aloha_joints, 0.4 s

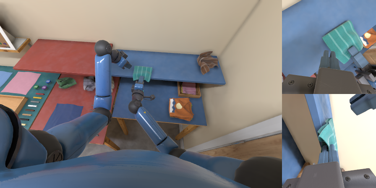R joints -45 7 93 -71 -51 -20, 586 56 1138, 99 -5 -15, 15 0 99, 5. L joints 2 27 107 25 -107 -35, 621 141 1209, 39 -39 -83, -72 -70 -2, 5. Torso joints 844. Base. Camera 98 8 1755, 51 6 -86, 11 -99 0
[0.027, 0.472, 1.863, 0.432, -1.875, -0.605, 0.05, -0.781, 0.126, 1.617, -1.231, -0.889, -0.355, 0.05, 0.844, 0.000, 0.000, 0.000]

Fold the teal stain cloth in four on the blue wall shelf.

[-0.041, 0.611, 1.573, 0.436, -1.850, -0.821, 0.00, -0.780, 0.125, 1.618, -1.230, -0.887, -0.356, 0.02, 0.844, 0.000, 0.000, 0.000]
